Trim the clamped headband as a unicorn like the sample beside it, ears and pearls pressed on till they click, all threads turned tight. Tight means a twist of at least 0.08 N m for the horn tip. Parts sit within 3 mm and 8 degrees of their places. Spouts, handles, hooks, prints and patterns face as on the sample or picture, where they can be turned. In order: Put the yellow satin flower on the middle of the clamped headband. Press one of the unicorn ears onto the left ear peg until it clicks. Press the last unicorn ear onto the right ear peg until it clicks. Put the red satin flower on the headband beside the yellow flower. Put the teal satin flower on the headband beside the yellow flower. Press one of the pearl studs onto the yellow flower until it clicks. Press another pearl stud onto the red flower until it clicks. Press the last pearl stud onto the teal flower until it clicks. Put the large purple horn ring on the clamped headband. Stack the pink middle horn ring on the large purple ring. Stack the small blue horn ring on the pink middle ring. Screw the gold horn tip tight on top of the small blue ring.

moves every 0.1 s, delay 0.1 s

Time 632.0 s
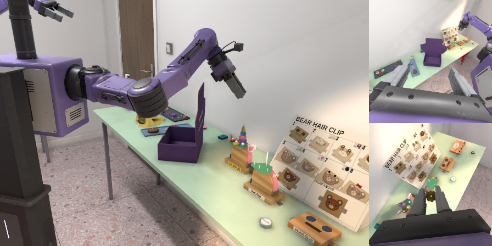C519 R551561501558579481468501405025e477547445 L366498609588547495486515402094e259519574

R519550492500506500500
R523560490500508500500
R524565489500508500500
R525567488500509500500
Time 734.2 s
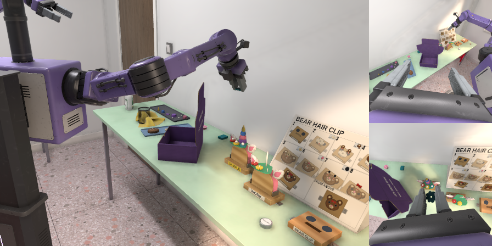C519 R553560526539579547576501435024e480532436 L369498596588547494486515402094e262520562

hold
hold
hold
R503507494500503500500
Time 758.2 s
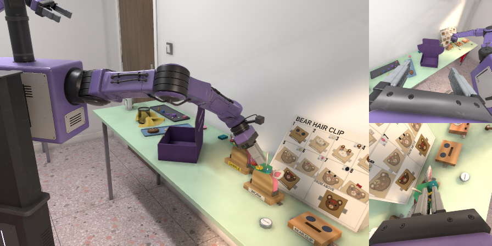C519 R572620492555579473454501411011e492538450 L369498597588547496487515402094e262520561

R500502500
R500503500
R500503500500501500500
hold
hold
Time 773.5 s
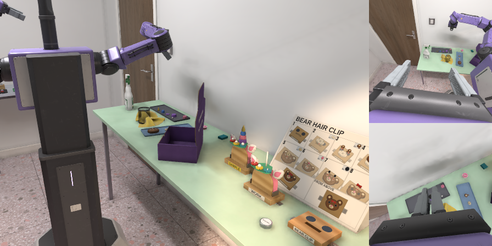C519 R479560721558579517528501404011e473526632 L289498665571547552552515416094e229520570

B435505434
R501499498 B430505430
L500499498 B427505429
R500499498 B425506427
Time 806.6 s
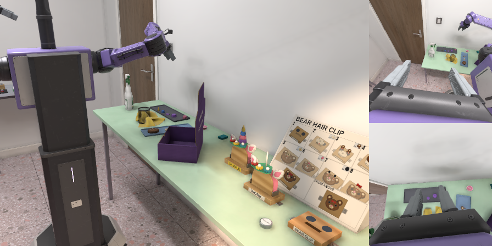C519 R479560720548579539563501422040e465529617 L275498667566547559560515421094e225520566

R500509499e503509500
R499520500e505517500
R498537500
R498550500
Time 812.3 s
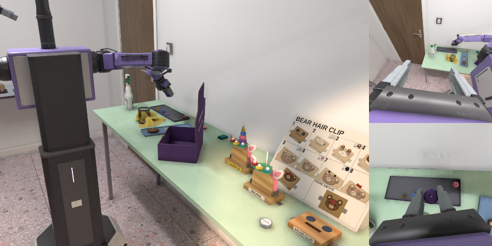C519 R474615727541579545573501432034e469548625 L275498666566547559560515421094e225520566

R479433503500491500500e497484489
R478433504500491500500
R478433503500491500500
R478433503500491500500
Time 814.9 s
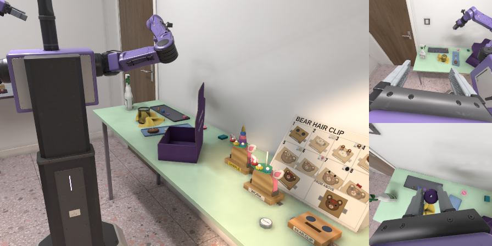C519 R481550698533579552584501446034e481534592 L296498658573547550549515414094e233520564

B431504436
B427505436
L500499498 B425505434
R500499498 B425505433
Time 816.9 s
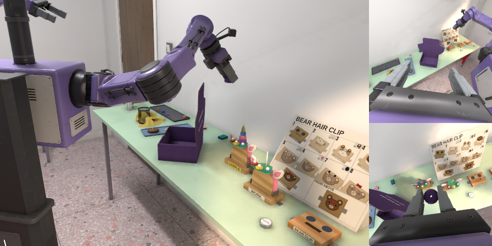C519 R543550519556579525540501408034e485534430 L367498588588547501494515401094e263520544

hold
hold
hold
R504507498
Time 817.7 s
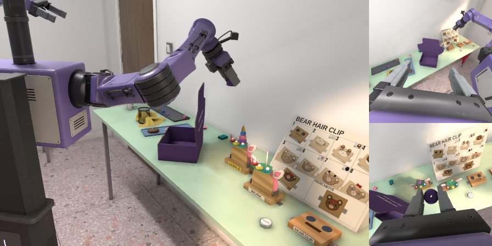C519 R545552517556579525540501408034e485536429 L367498587588547501493515401094e264520544

R535553481e496515493
R536555480e498514496
R536556480e499513497
R536556480
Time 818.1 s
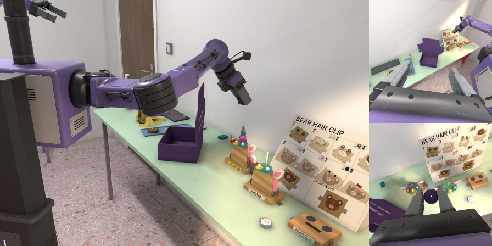C519 R557570511556579525539501408034e484541427 L368498587588547501493515401094e264520544

R536556481
R536555481
R536555481500501500500
R532550483
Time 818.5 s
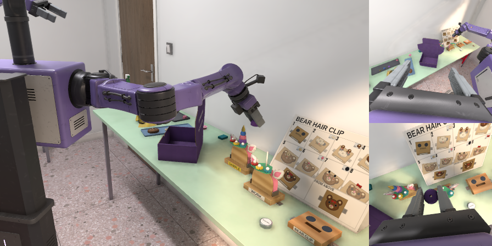C519 R569589505556579525539501408034e485546427 L367498587588547501493515401094e264520544

R526545485
R517535490
R509526494
R504515498
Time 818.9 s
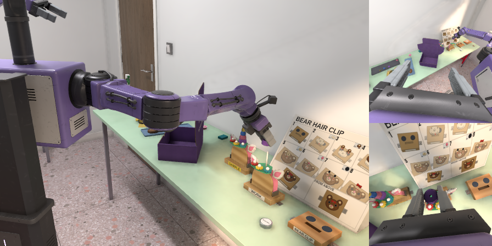C519 R578604500556579524538501408034e487552429 L368498587588547501493515401094e264520544

hold
R500502500
hold
hold
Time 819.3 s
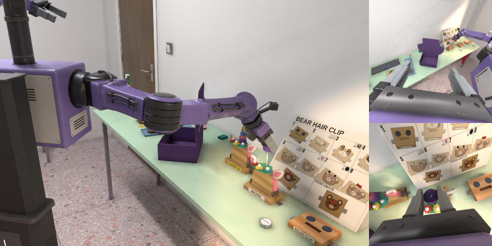C519 R579608499556579524538501408034e488553429 L367498587588547501493515401094e264520544

R500501500
R500503500499500499500
hold
hold
R499500500500500500500
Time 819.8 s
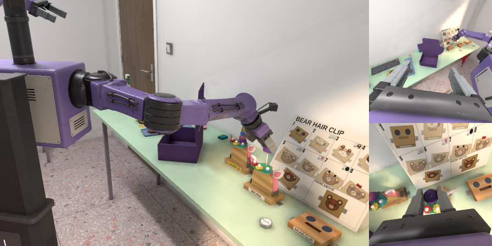C519 R579609499557579524538500408034e488553429 L367498587588547501493515401094e264520544

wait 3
R500500499
hold
hold
R500502499
R500505499
R500510499e501500501
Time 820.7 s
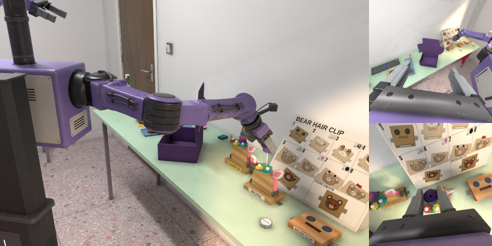C519 R579609499557579524538500408034e487553429 L367498587588547501493515401094e264520544

R500515500e502500502
R500521500
R500525500
R500527500
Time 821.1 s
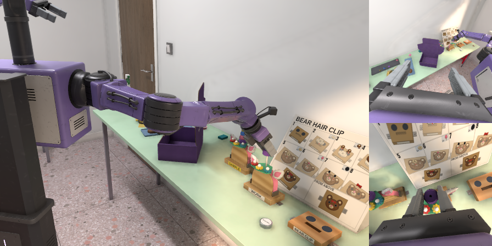C519 R579613499557579524538500408034e488553430 L367498587588547501494515401094e264520544

R500526500
R500522500
R500516500
R500509500
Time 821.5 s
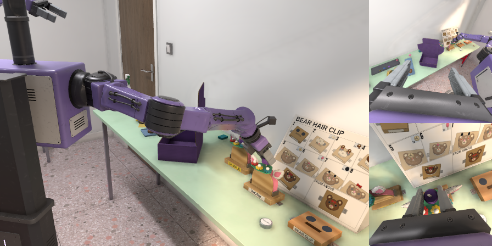C519 R579621499557579524538500408034e489556431 L368498587588547501493515401094e264520544

R500504500
hold
hold
hold
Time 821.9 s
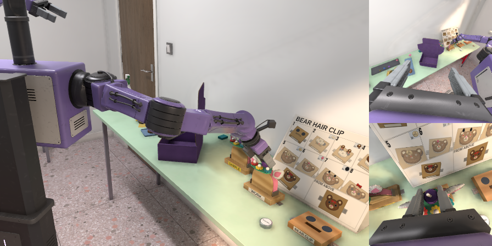C519 R579624499557579524538500408034e489556431 L367498587588547501493515401094e264520544

R500500500500500500510
R500500500500500500505
hold
hold
hold
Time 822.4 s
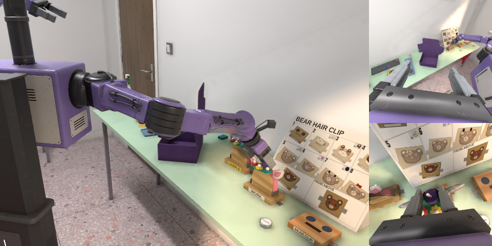C519 R579624499557579524538500408039e489556431 L367498587588547501493515401094e264520544

hold
R495493498
R489484496
R482472495
R478462497
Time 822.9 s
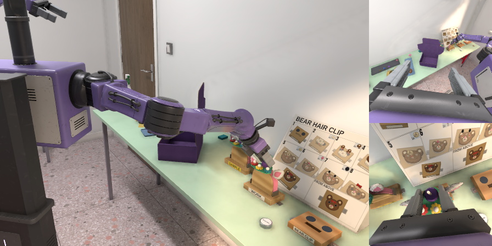C519 R578621498557579524538500408039e488556430 L368498587588547501493515401094e264520544

R476452504500499500500
R476444511500498500500
R476440515500497500500e491480493
R476438517500497500497e492479494
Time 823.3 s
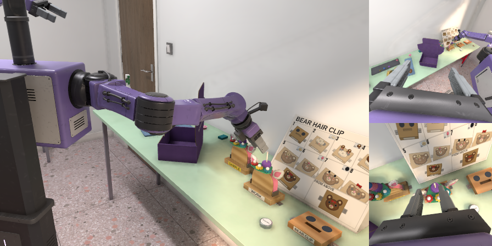C519 R571608499557579524539500408039e483551425 L367498587588547501493515401094e264520544

R476437517
R476437518500498500500
R475437518500498501500
R475437518500497501500
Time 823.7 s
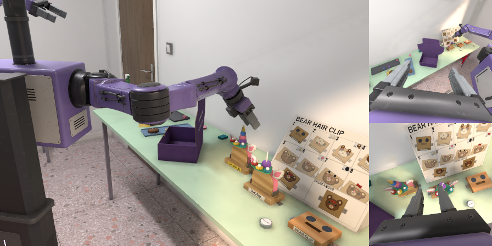C519 R562585505556579526542500409036e481545424 L367498587588547501493515401094e264520544

R475437518e502481505
R476437518500497500500e503480506
R477440517500497500500e504479508
R479445516
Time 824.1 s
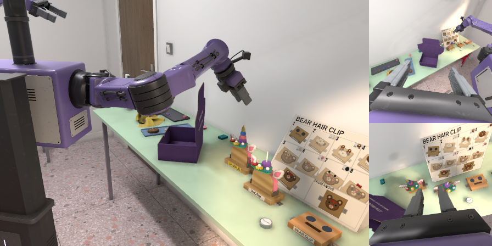C519 R554565511555579527544500410036e481539425 L368498587588547501493515401094e264520544

R483456512
R488469509500499500500
R493482505
hold
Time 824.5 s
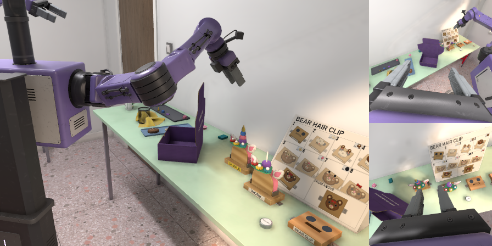C519 R548551515555579528546500411036e483534427 L367498587588547501494515401094e264520544

hold
hold
hold
B501500501
B507500505
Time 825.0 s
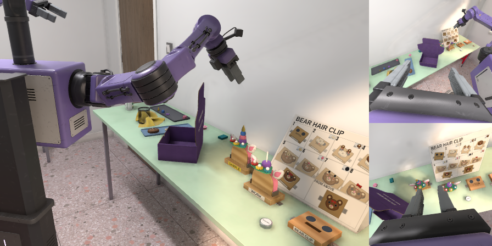C519 R548550515555579528546500411036e483533428 L367498587588547501494515401094e264520544

B515500511
B524500515
B531500515
B539500519
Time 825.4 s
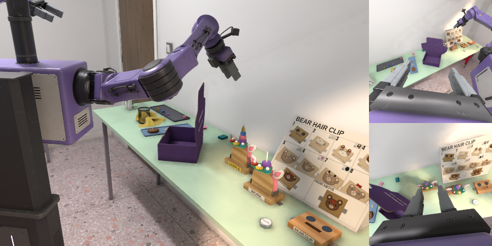C519 R546549531553579532551500414036e486534439 L362498593588547506499515401094e261520544

R500501502 B546500524
B553500530
B559500536
R499500503500499500500 L498501503 B564501543
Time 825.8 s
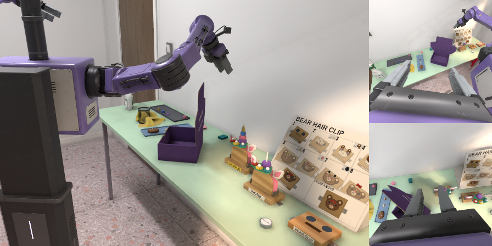C519 R544550561550579536558500418036e491534466 L355498608587547513507515401094e258520552

R499500504 B568501548
B571502552
B574502555
B575502558
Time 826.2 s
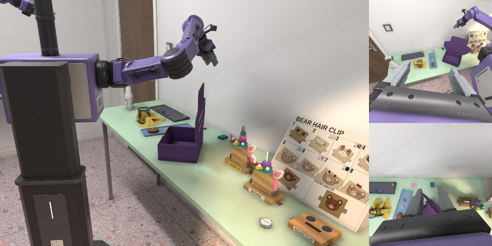C519 R533550611544579542569500427036e494534510 L340498632585547525520515403094e251520563

B576502558
B576503560
B576503562
B573503559
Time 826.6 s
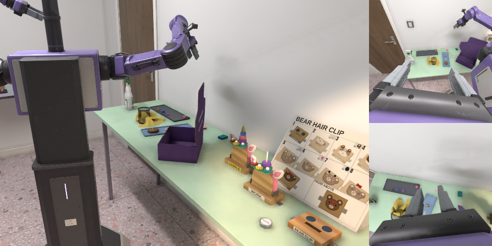C519 R509550673536579550581500441036e490534560 L315498658579547540538515408094e241520573

B570503555
B566503553
L500499497 B562502548
R500499498 B556502543
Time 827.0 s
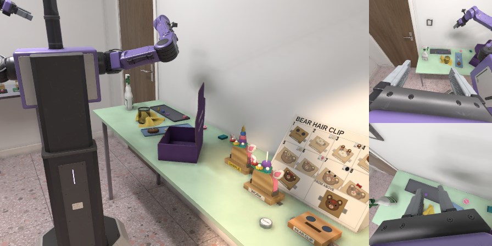C519 R483550715529579554588500453036e478534606 L293498674573547550550515414094e231520580

B550502539
L501499498 B543501535
B536501527
R502499497 B528501522
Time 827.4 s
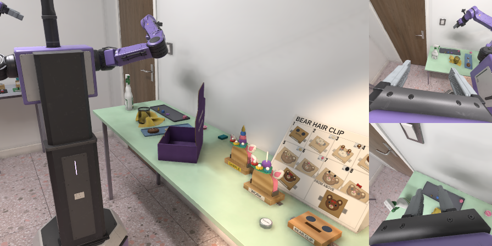C519 R458550747523579557593500463036e465534638 L274498684567547558559515421094e223520584

B520500517
R503499497 L502499498 B512500509
hold
hold
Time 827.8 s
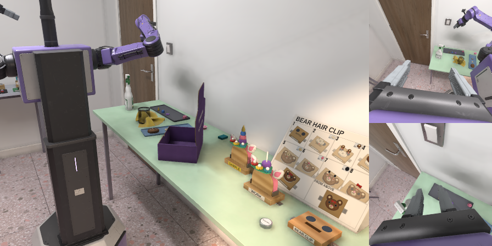C519 R446550759520579558595500467036e459534651 L265498689564547561563515423094e219520586

hold
hold
hold
hold
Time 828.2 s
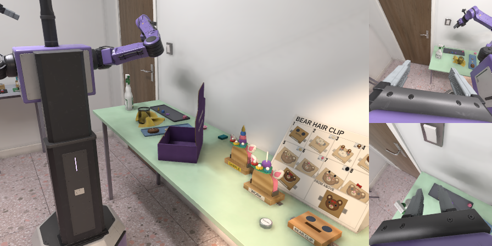C519 R447549759520579558595500468036e459534651 L266498688564547561563515424094e219520586

hold
hold
R504505497500503500500
R507512495500507500500
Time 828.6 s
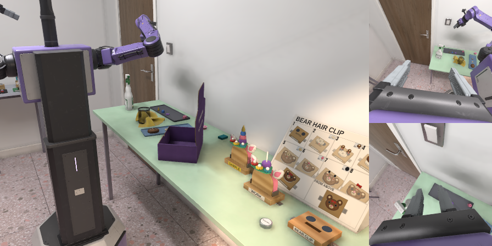C519 R447550759520579558595500468036e459534651 L265498688564547561563515424094e219520586

R513522491500513500500
R517530487500518500500
R521537484500522500500
R523540483500524500500
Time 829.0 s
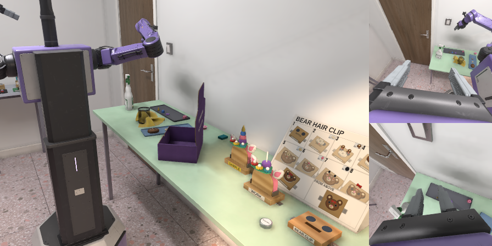C519 R451557756528579555589500454036e459535649 L265498688564547561563515424094e219520586

R523541482500525500500e498497491
R523541482500525500500e498496494
R523542481500525500500e498495497
R523542481500525500500
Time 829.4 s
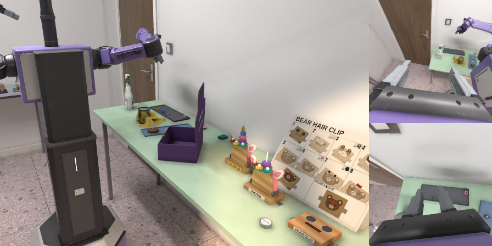C519 R458570750542579545573501431036e458535645 L265498688564547561563515424094e219520586

R523542481500526500500
R523541481500526500500
R523541481500525500500
R522541481500525500500
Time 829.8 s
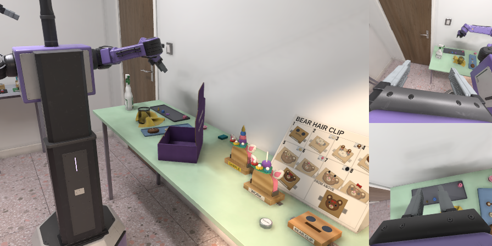C519 R466584744553579531550501413036e458534646 L265498688564547561563515424094e219520586

R522542480500525500500
R521542480499525500500e502502515
R522542480499525500500e502503517
R521541481499525500500
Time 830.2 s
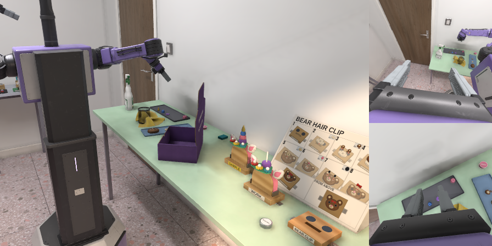C519 R473596739559579517527501404036e459536649 L265498688564547561563515424094e219520586

R521541481500525500500
R520541480500525500500
R520541480500525500500
R519541480500525500500
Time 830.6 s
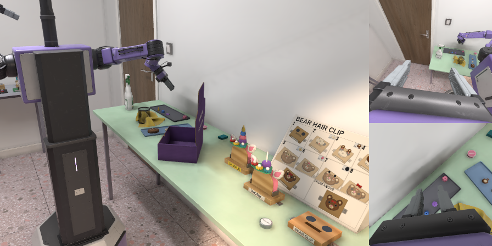C519 R480612732561579498495501400036e460538655 L265498688564547561563515424094e219520586

R520541481500525500500
R519541481500525500500
R519541481500525500500
R518541481500524500500e500517519
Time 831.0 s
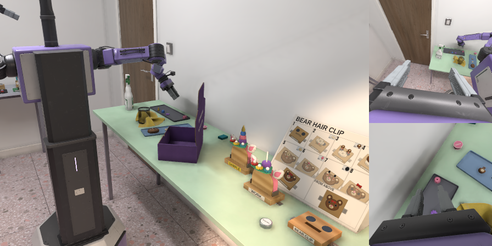C519 R487625725558579480467501406036e461544660 L265498688564547561563515424094e219520586

R518539482500522500500e499515518
R517536483500519500500
R516530486
R513523489501506500500
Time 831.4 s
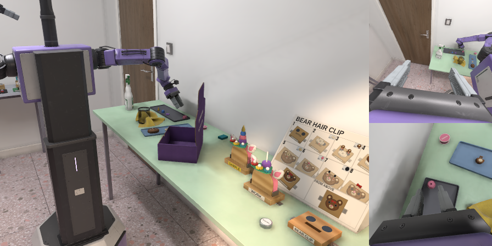C519 R493638719551579466445500417036e460549667 L265498688564547561563515424094e219520586

R509514493
hold
R501502499500500500500
hold
